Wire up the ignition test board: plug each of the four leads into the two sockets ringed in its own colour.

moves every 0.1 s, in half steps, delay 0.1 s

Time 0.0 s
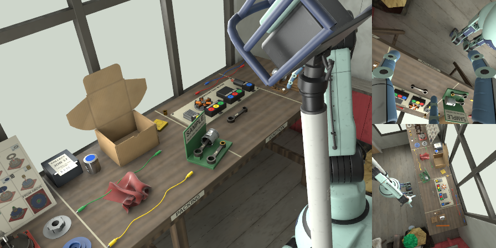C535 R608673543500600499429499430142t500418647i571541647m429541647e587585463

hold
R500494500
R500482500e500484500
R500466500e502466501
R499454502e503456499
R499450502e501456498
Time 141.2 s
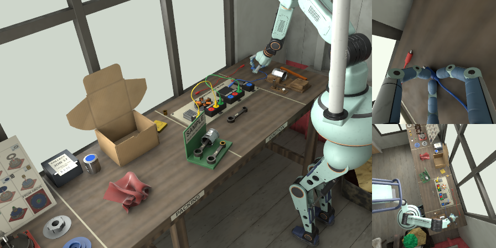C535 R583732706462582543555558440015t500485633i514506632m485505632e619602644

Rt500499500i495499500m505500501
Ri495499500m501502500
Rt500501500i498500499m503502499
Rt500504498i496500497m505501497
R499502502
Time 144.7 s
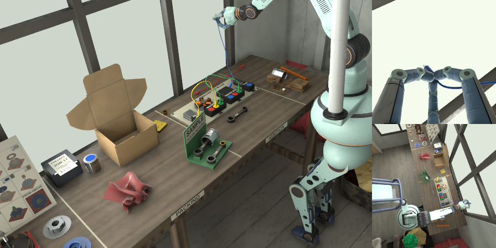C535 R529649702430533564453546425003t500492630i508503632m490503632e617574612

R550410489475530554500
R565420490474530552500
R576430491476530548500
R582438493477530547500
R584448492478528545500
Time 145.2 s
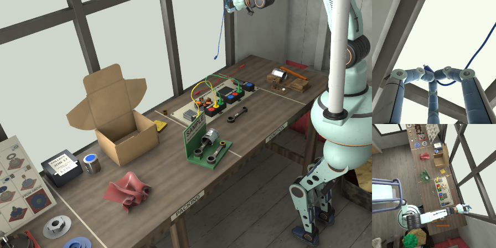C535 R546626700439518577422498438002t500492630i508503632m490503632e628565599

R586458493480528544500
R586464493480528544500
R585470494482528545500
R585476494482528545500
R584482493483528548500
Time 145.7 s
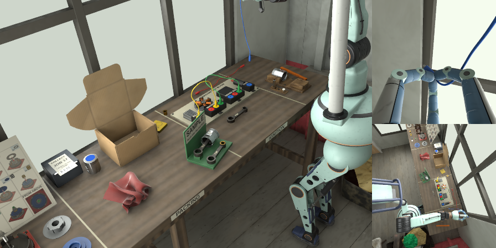C535 R570615699455510589419453464002t500492630i508503632m490503632e639559586

R581490494482530549500
R581500494482532554500
R572514494480532557500
R560528494478532561500
R542546494477532563500
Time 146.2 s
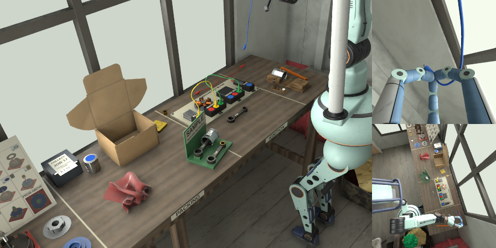C535 R592615697477510597448415496002t500492630i508503632m490503632e645557578

R526564489475532562500
R506584485473532561500
R488600480471532557500
R472612473470530550500
R462614465473526540500
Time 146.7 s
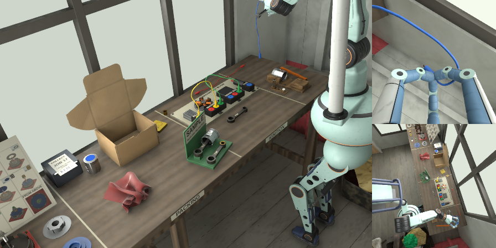C535 R595637693497527596505404527002t500492630i508503632m490503632e640559584

R454612454475520529500
R451602448479512518500
R451596439479500505500
R451592432481490494500
R451588423482486490500
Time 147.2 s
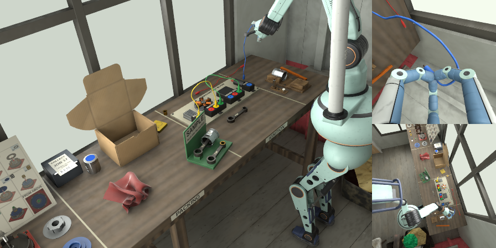C535 R584664680502545589526413543002t500492630i508503632m490503632e624564594

R448588416482484488500
R446582411483484489500
R447578409484486491500
R453570415487490495500
R459564425489494496500
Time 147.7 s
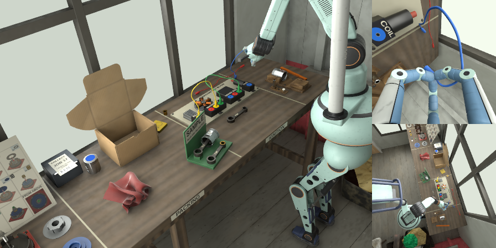C535 R569689654496558581510419558002t500492630i508503632m490503632e608572594

R471560452491500495500
R487560479493502492500
R494558494493502492500
R498554499495502493500
R500538500498502495500
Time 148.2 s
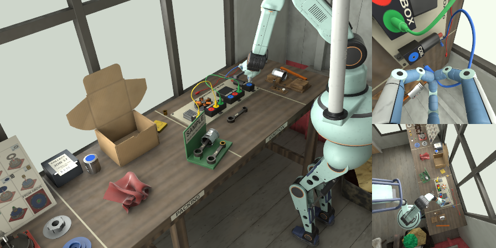C535 R564705645500564577506423563002t500492630i508503632m490503632e593582592

R500524500498500495500
R500510500
hold
R500500500
hold
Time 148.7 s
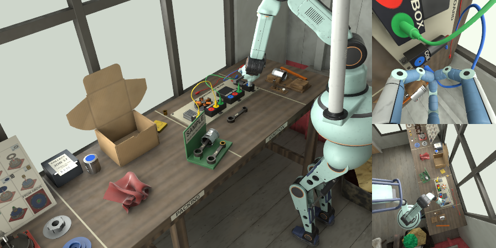C535 R564710645502564577503423564002t500492630i508503632m490503632e588586594

hold
hold
hold
hold
hold
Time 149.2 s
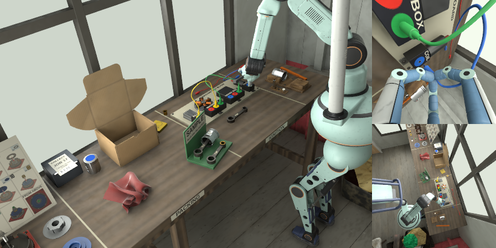C535 R564710645502564577503423564002t500492630i508503632m490503632e588586594

hold
hold
hold
hold
hold
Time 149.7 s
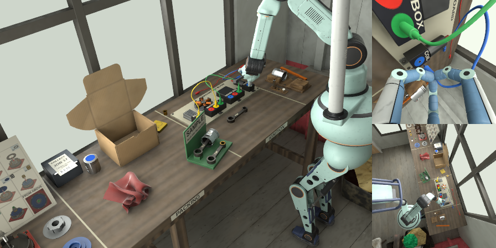C535 R564710645502564577503423564002t500492630i508503632m490503632e588586594

hold
hold
hold
hold
R499510497496502503500
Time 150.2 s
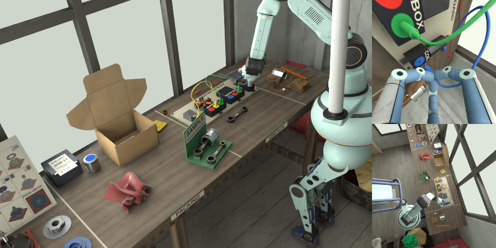C535 R564710645502564577503423564002t500492630i508503632m490503632e588586594

R497518496491502504500
R502516501
R507512508
R509510512
R508508511
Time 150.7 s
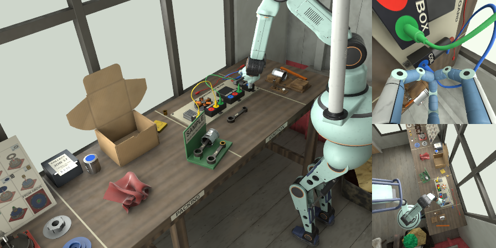C535 R565714646502567574505426567002t500492630i508503632m490503632e588587595

R504508505
R500510500
R498512499
R496512498
hold
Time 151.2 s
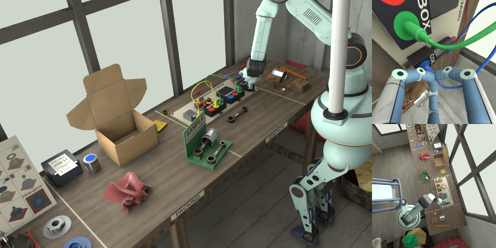C535 R565715646502567574505426567003t500493629i509504632m490505632e587589596

Ri492496495m507497496
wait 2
R500510500t500502500i489494493m510495494
R499514502t500503499i488493492m511494492
R499518502m512494492
R499520502m512493492
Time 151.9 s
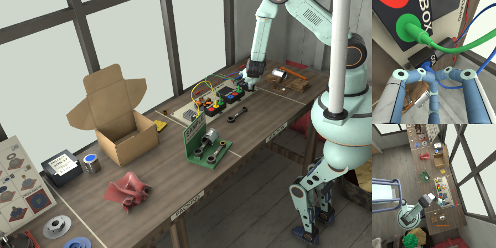C535 R565716646501567574506426567002t500494629i509505633m490506632e586589596

Ri488493491
hold
R501514503
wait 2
R501508503
R501504503
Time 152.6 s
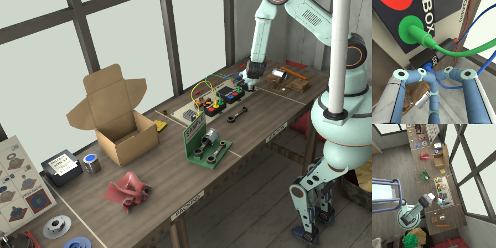C535 R565717646501567574505426567002t500494629i509505632m490506632e585590596

R501498503
R501492503
R499492502i487494491
Rt500504498
hold
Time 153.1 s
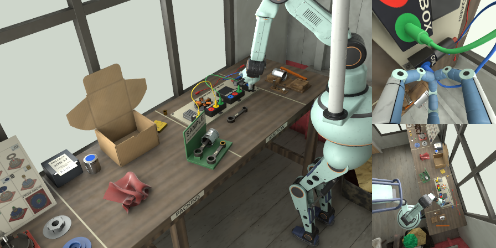C535 R565716646502567574505426567001t500493630i508503633m491503633e587589596

hold
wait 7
Rm512496491
Rt500502499i490496493m509497493
Rt500495501i499502497m501502497
R501498498t500488503i508506499m493507499
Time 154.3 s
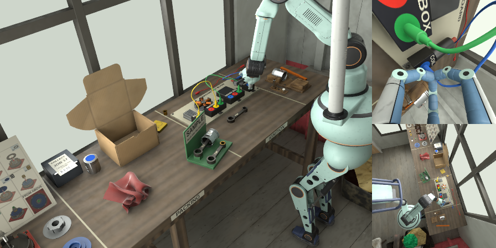C535 R565716646502567574505426567001t500492630i508503633m491503633e587589596

Rt500487503i510508500m491508500
Ri511508501m490508501
Ri506504501m495504501
Ri502501500m498501500
hold
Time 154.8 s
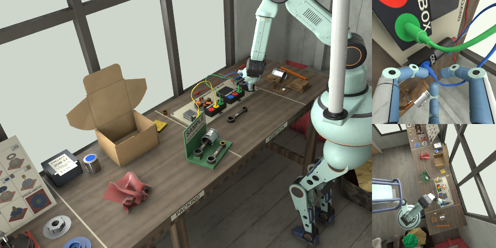C535 R565715646502567574505426567027t500479633i519511633m481511633e587589596

R499492497499502502500
R500480491502502505500m501500500
R501460482503508515500
R498438474503518527500
R496432477505534537500
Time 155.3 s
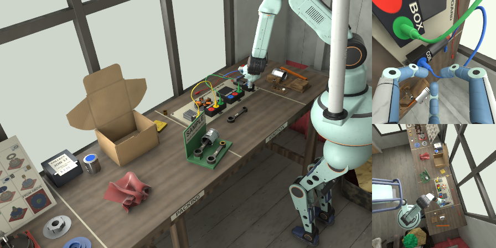C535 R565709643499566575515426566027t500479633i518511632m482511632e590585594

R493438487506550547500
R489456503507560550500
R485472515509566550500
R486484522508566548500
R485488528510568549500
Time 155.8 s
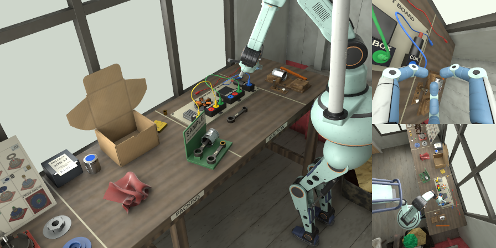C535 R563696642508563577568440542027t500479633i518511632m482511632e596578589

R483490534510568549500
R481492538509566550500
R483490539510564549500
R483490539511566550500
R481490542511566550500
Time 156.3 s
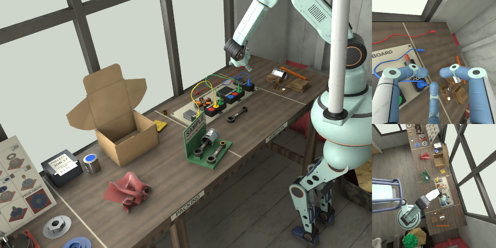C535 R559693652528566570596484476027t500479633i518511632m482511632e593582594

R481492542511564550500
R482494545513566551500
R483496543514566549500
R485500544514564549500
R485504544514564549500
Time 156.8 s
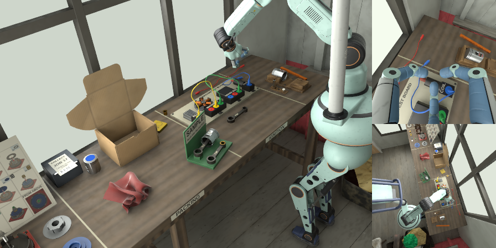C535 R554692663536573557559529425027t500479633i518511632m482511632e591587601

R488512543512566548500
R490520543513568546500
R493528542513570543500
R495538538513570543500
R500552537513570539500
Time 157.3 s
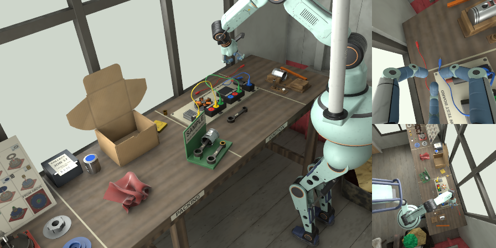C535 R551698675535583544486551415027t500479633i518511632m482511632e590593610

R506564535511570534500
R509570530506562526500
R510570524503550520500
R510556515503530511500
R507538508501514503500
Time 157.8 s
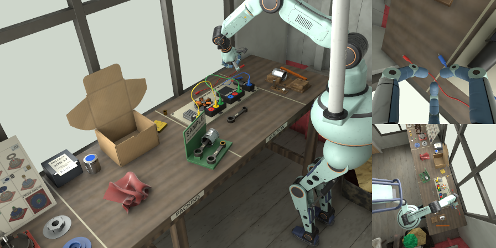C535 R553715682535589530433546442027t500479633i518511632m482511632e587606621

R504520505500504500500
hold
hold
hold
R515514502497502505500
R530530503493504508500
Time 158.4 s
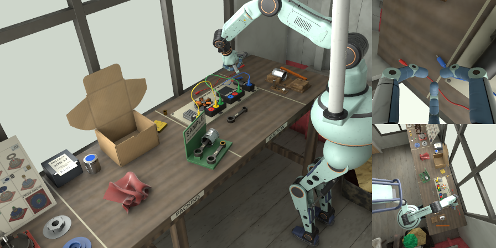C535 R554719683536589529430546445027t500479633i518511632m482511632e586610623

R537536504492504510500
R535536503493502508500
R521536503497502505500
R508534502
R500528500
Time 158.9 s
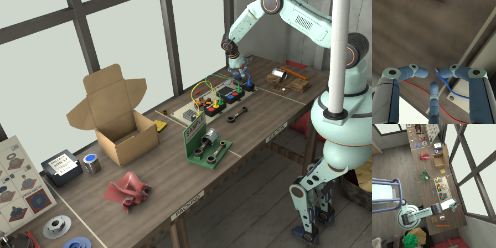C535 R562728683531592524426539445027t500479633i518511632m482511632e590610627

R500522500
R500512500
R500504500
Ri500501501
hold
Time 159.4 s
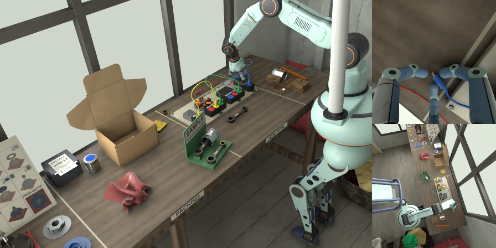C535 R562733683530592523426538445026t500479633i518510632m482510632e589613628

Rt500505500i496499502m504498501
Ri496499501
R500504500t500505500i496499501
Rt500504500i496498501m504497500
Rt500504500i496498501m504498500
Rt500504500i500501501m502499500
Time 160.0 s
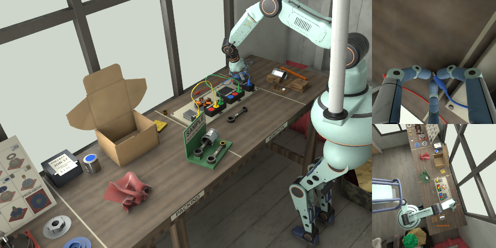C535 R561733683530592523426538445014t500485633i513507632m486507633e589613628

Rt500505500i501502500m500501500
Rt500501499i497500499m503499499
Rt500502497i494498497m506498497
Ri493497497
Ri495498498
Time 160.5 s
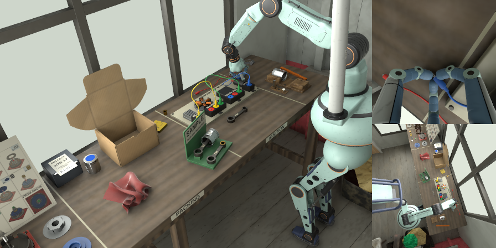C535 R562733683530592523426538445010t500488632i512506632m488506632e589613628

hold
hold
hold
Rt500500501
Ri495500498
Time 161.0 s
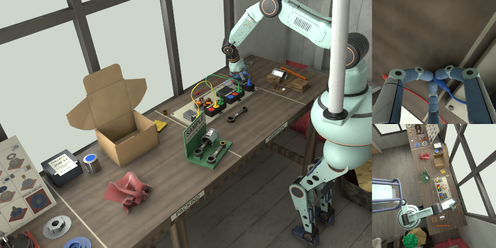C535 R562733683530592524426538445009t500489630i512505632m488505632e589613628

Rm505500497
R500494500
R501488503
R507486508
R515490515
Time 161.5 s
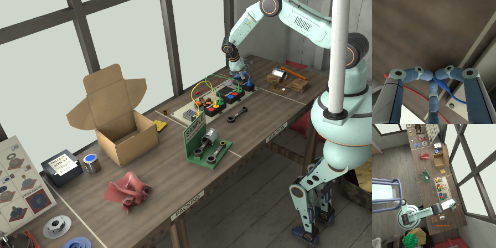C535 R562732684530592524426538445009t500489631i512505632m488505632e589612628

R524494522i494499497
R532496529
R537498536
R537500536m506500497
R534502533
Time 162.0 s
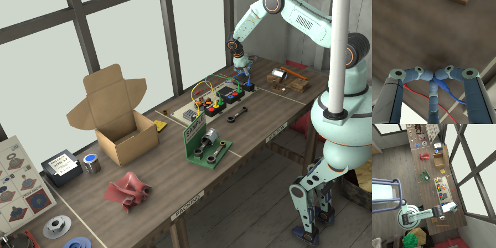C535 R569730691530592523426538445009t500489631i512505632m488506632e593611631

R530504528
R522506521
R515508515
R507508508
R501506503t500499500
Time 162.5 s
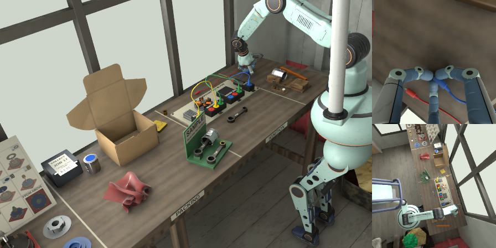C535 R576732697530592523426538445009t500489631i512505632m488506632e597612635

hold
Rt500501499i495499497m504498497
R500500500
hold
Rm505499498
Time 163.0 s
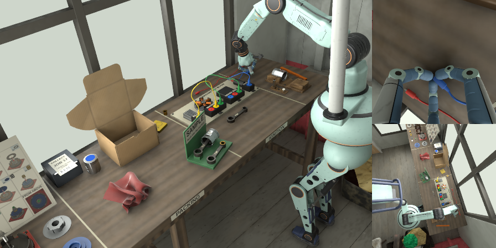C535 R576732698530592523426538445009t500489631i512505632m488505632e597613636

hold
Ri497499498m504500498
Ri499500499m501500499
Rt500499500i501501500m499500500
Rt500496500i503502500m497502500
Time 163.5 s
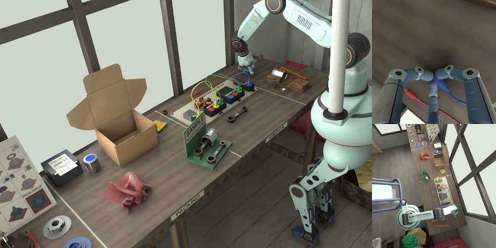C535 R576732698530592523426538445009t500489631i512505632m487505632e597613636

Rt500494500i504503500m496503500
Rt500492501i506505500m494505500
Ri504504500m496504500
Rt500496501
Rt500498501
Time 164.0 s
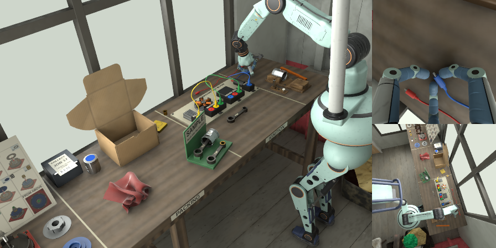C535 R576732698530592523426538445023t500482631i518509632m482509632e597613636

hold
Rt500499501
R500496500
R498494499
R495494497503504495500
R490492492506508489500
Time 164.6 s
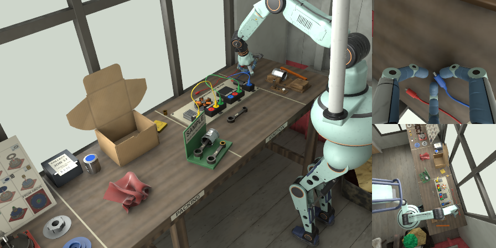C535 R576732698530592523426538445026t500479633i518510632m481510632e597612635

R487492491507510488500
R488494493508510486500
R488500493508510486500
R488502493509510489500
R487506491509508489500
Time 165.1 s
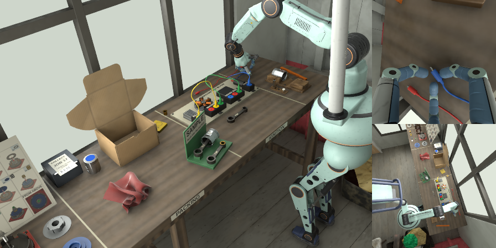C535 R573730696543587526426550454026t500479633i518510632m481510632e592617633

R488508493507508488500
R493514496505506491500
R496516498
R500510500i500500501
Rm500501501
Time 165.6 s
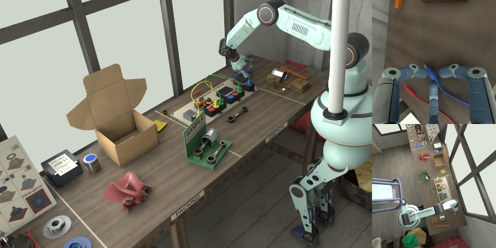C535 R571732694551581528428558462026t500479633i518508631m481510632e587624632

Ri500503502
Ri500504502m501502501
hold
R502506501500502500500i500505502
R503502504500508500500m501502501
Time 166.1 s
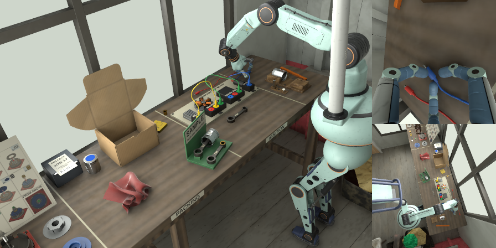C535 R571732694551582528428558461025t500479633i518508632m481509632e587624632

R502500505500516500500m501502501
R499502506502522501500i499505501
R499506506503522499500t500505500i495500500m505498500
R500508504501514498500i495498500m504497500
R501510503t500505500m504496500
